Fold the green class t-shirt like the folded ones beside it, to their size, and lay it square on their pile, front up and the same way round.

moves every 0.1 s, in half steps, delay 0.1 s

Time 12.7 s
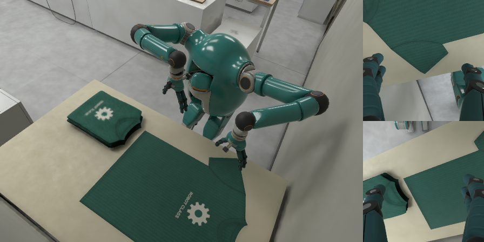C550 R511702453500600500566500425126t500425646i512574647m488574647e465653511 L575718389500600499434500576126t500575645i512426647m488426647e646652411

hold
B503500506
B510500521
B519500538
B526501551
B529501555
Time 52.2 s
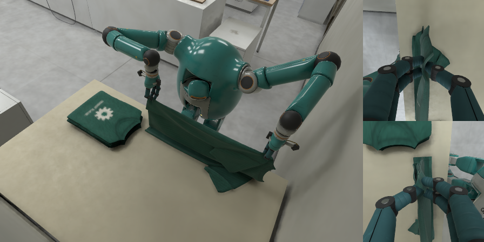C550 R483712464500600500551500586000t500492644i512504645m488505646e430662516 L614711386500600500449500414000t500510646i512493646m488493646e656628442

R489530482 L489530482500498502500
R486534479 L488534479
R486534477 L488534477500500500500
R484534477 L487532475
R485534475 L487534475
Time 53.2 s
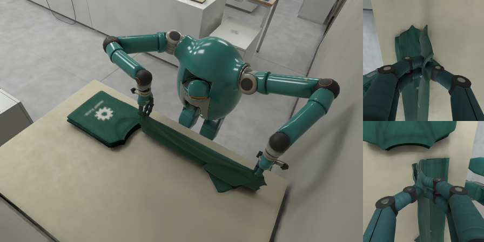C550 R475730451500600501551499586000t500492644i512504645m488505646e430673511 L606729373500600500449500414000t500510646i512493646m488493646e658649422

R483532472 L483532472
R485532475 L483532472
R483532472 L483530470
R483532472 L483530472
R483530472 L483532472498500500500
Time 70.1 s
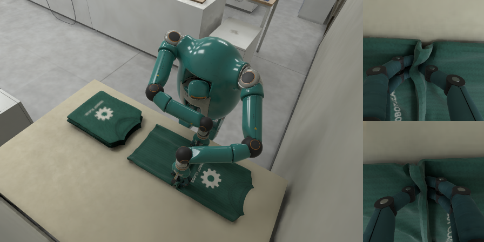C550 R549769426500600500586499449003t500489645i512509646m488510646e486703466 L523769382499600500414500551002t500499643i512480645m488479645e597707394

R500482500 L502482498
R502474498 L502472498
R502470498 L502466498
R502470498 L504466499500500498500
R504468499 L504466499
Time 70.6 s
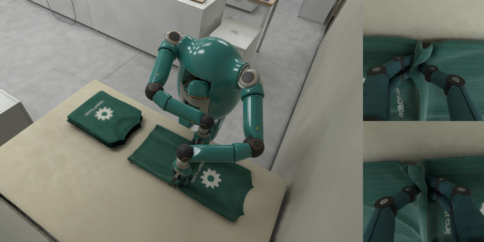C550 R549762425500600500586500449003t500489645i512509646m488510646e486699465 L523762381499600500414499551002t500499643i512480645m488480645e598703393

R504468499 L502466498
R502470498502500500500 L502468498
R502474498 L502472498502502498500
R502478498 L502476498
R502484498 L500482498
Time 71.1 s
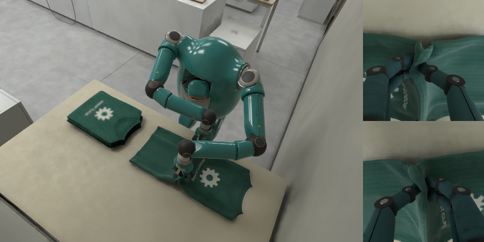C550 R550755425500600500586500449003t500489645i512509646m488510646e486696464 L524754381500600500414500551002t500499643i512480645m488480645e598700392

R502490500 L502490498
hold
L500500500
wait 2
R500500500
hold
R500498498 L502498500
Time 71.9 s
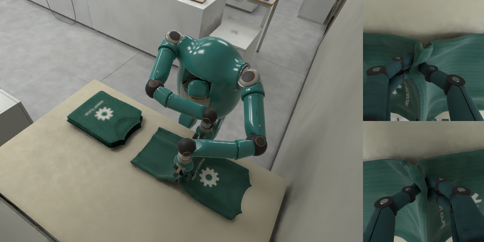C550 R550752425500600500586500449003t500489645i512509646m488510646e486695463 L524751381500600501414500552002t500499643i512480645m488480645e598698391

R502492498 L502492500
R506484499498498498500 L504484499498500500500
R509474498 L505476497498500498500
R509466496499500496500 L507466495499500496500
R511458494499500496500 L509458496497500495500
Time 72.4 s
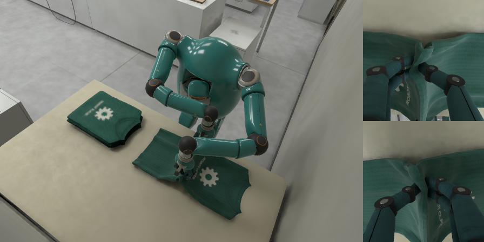C550 R551748424501600500586499449003t500489645i512509646m488510646e487693463 L525747380502600500414501552002t500499643i512480645m488480645e598697391

R511454494497500495500 L511454496497500495500
R513452494 L511452494e503460494
R513452494499500496500 L511454494499500496500e503456494
R516452493497500495500 L511452494497500495500e501456494
R515454495497500495500 L511456496497500495500e503456496
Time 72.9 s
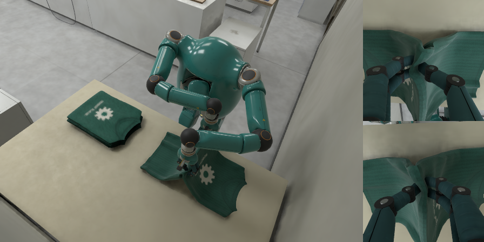C550 R555735422506600497586494449003t500489645i512509646m488510646e488687462 L528734379505600497414506551002t500499643i512480645m488480645e599687389

R513452494497500495500 L509452496497500495500e503450496
R514452492497500495500 L511450494497500495500e502448498
R514454492499500496500 L513456494499500496500i500524491e504452501
R516450493497500495500 L512452492497500495500e506448503
R516452493497500495500 L511452494497500495500e501450504
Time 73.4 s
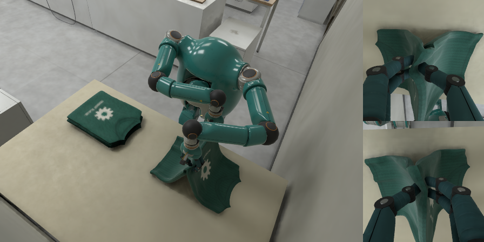C550 R559722420510599495586489449003t500489645i512509646m488510646e490681461 L532721377509599494415511551001t500499643i512480646m488479645e600674389

R513454494497500495500 L511454494499500496500e503452505
R513452494 L512452492499500496500e503452507
R514452492499500496500 L512454492497500495500i500524490e502454509
R516452493497500495500 L511452494497500495500e502454511
R516452493497500495500 L513454494497500495500e502456511
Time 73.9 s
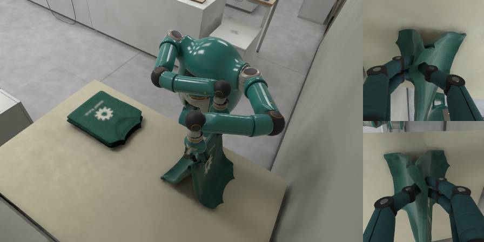C550 R562709418514599493585485450003t500489645i512509646m488510646e494673460 L535708375513599492415516551001t500499643i512480646m488479645e600661390

R514452492497500495500 L513454494499500496500e502454513
R514454492497500495500 L512454492499500496500e502458513
R516452493497500495500 L512452492497500495500e497458514
R516454493497500495500 L513456494497500495500e499460514
R514450492497500495500 L513452494497500495500e501458516
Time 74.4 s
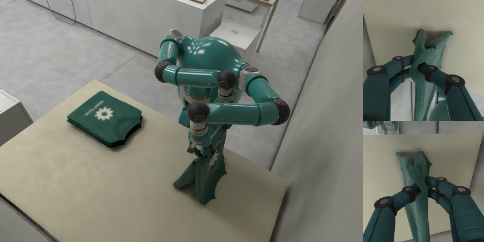C550 R566696416518598490584480450003t500489645i512509646m488510646e498666460 L538696373517598490416520550001t500499643i512480646m488479645e601649394

R514454492497500495500 L514454492497500495500e499462516
R514452492497500495500 L512454492497500495500e499464516
R516452493497500495500 L514452492497500495500e499462518
R516454493497500495500 L514456492499500496500e495464517
R516452493497500495500 L514450492497500495500e498464520
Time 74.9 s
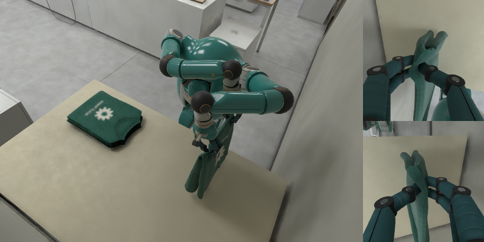C550 R571681414522597487583475451003t500489645i512509646m488510647e504656462 L543681371522597487417525550001t500498642i512480646m488479645e601636400

R516454493497500495500 L514454492497500495500e496466520
R513456494497500495500 L511458494497500495500e494468519
R511460494 L511464494e492468519
R509470494498500498500 L507472495498500498500e497474518
R507480497496500497500 L505480497498500498500e498482512
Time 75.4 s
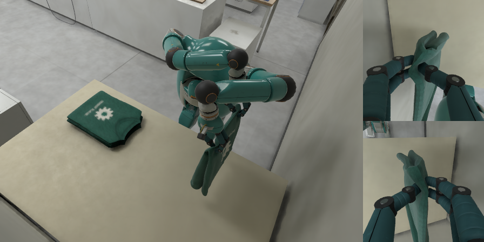C550 R574671412525596486582472451003t500489645i512509646m488510647e509650463 L546671369525596485418529549001t500498642i512480646m488479645e600629404

R504488499 L504488499e499490506
Le500496502
hold
hold
hold
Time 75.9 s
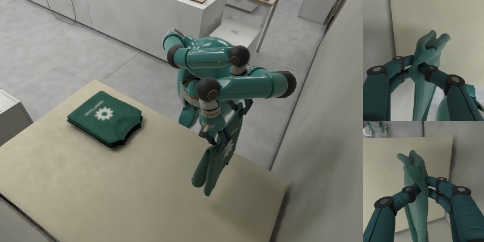C550 R575669412526595485582470452003t500490645i512510646m488510647e511648464 L547669369525596485418530549001t500498642i512480646m488479645e600627406

hold
hold
hold
hold
hold
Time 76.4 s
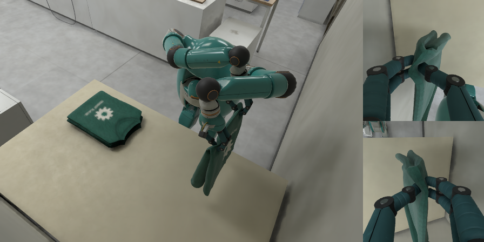C550 R575669412526595485582470451003t500490645i512510646m488510647e511648464 L547669369526595485418530549001t500498642i512480646m488479645e600627406

hold
hold
hold
hold
hold
